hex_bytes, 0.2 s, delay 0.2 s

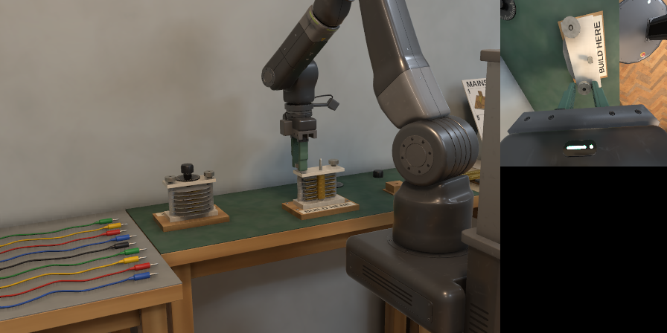R 111 373 1478, 0 100 0, 30 0 -95, 31. Base. Camera 494, -1 25 97, 100 3 0

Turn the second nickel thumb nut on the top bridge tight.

80980680A7FF8052A5B76800800800
